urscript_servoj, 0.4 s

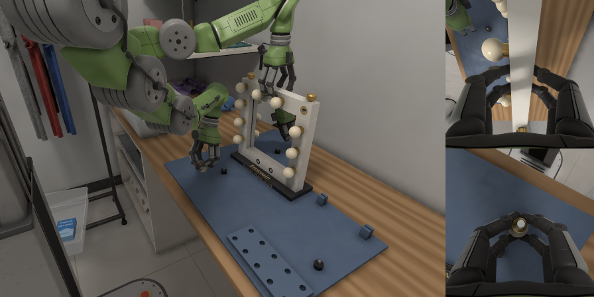R joints -39 37 0 49 134 134 53, 418 100 838, -29 -17 -94, -46 89 -1, 0, tips 22 -6 143, 18 9 143, -18 4 142, -18 -10 144. L joints -19 45 39 29 124 142 -34, 641 4 1105, 4 -1 -100, 100 5 4, 26, tips 19 23 144, 18 -19 144, -18 -19 144, -18 23 145. Torso joints 790. Base. Camera 40 -646 1391, 46 74 -50, 86 -52 2
servoj([-0.6869, 0.6446, 0.0060, 0.8582, 2.3332, 2.3432, 0.9182]) # right
rq_move(255) # right
set_thumb([0.022, -0.006, 0.143]) # right
set_index([0.018, 0.009, 0.143]) # right
set_middle([-0.018, 0.004, 0.142]) # right
set_ring([-0.018, -0.010, 0.144]) # right
servoj([-0.3359, 0.7786, 0.6802, 0.5020, 2.1614, 2.4826, -0.5870]) # left
rq_move(202) # left
set_thumb([0.019, 0.023, 0.144]) # left
set_index([0.018, -0.019, 0.144]) # left
set_middle([-0.018, -0.019, 0.144]) # left
set_ring([-0.018, 0.023, 0.145]) # left
set_torso([0.790])
set_base([0.000, 0.000, 0.0000])

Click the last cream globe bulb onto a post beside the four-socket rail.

servoj([-0.7046, 0.2150, 0.1646, 1.4202, 2.2421, 2.2737, 1.0649]) # right
set_thumb([0.018, 0.014, 0.130]) # right
set_index([0.019, -0.026, 0.120]) # right
set_middle([-0.017, -0.023, 0.123]) # right
set_ring([-0.017, 0.026, 0.119]) # right
servoj([-0.3326, 0.7869, 0.6365, 0.5048, 2.1847, 2.4547, -0.5702]) # left
rq_move(231) # left
set_thumb([0.018, -0.016, 0.122]) # left
set_index([0.018, 0.030, 0.108]) # left
set_middle([-0.018, 0.030, 0.110]) # left
set_ring([-0.018, -0.029, 0.108]) # left
set_torso([0.789])
set_base([0.000, 0.000, -0.0001])
